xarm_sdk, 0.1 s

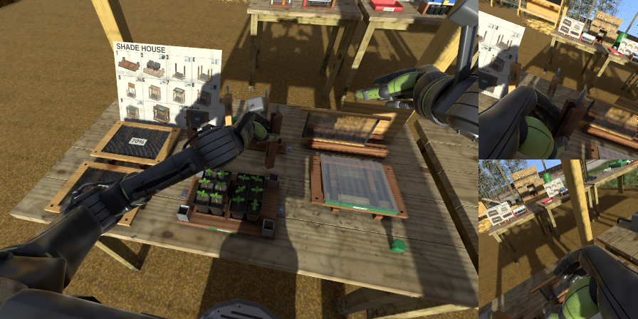R 524 -169 367, 57 58 -58, 71 -70 0, 43, tips 16 18 124, 21 75 125, 4 76 126, -13 76 122, -28 78 109. L 532 11 214, 40 -71 -58, -88 -48 -2, 17, tips 16 -29 124, 21 -61 125, 4 -62 125, -12 -57 122, -28 -58 109. Base. Head 11 50. Camera 99 14 606, 63 12 -76, 19 -98 0
right.set_servo_cartesian([524.5, -168.7, 366.7, 179.6, -54.4, 45.9])
right.set_gripper_position(377)
right.move_thumb(15.5, 18.0, 124.1)
right.move_index(21.4, 75.2, 125.0)
right.move_middle(3.9, 75.8, 125.5)
right.move_ring(-12.9, 75.8, 121.8)
right.move_little(-27.7, 77.9, 109.0)
left.set_servo_cartesian([532.3, 10.6, 213.9, -178.1, -54.2, -63.2])
left.set_gripper_position(153)
left.move_thumb(15.6, -29.2, 124.0)
left.move_index(21.1, -61.3, 125.4)
left.move_middle(3.7, -61.6, 125.1)
left.move_ring(-12.4, -56.8, 121.7)
left.move_little(-28.0, -58.2, 109.0)
base.move(0.0, 0.0, 0.0)
head.move(11.0, 49.8)

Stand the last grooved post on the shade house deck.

right.set_servo_cartesian([524.5, -168.8, 366.7, 179.6, -54.4, 45.9])
right.move_thumb(15.6, 18.1, 124.1)
right.move_index(21.4, 75.8, 125.0)
right.move_middle(3.9, 76.3, 125.6)
right.move_ring(-12.8, 75.9, 121.9)
right.move_little(-27.8, 77.8, 108.7)
left.set_servo_cartesian([521.1, 2.2, 210.9, -178.1, -54.1, -72.6])
left.set_gripper_position(24)
left.move_thumb(16.3, -43.8, 120.1)
left.move_index(20.6, -51.8, 122.4)
left.move_middle(3.9, -57.8, 123.8)
left.move_ring(-12.6, -53.8, 120.3)
left.move_little(-27.9, -59.0, 109.1)
base.move(0.0, -0.1, 0.0)
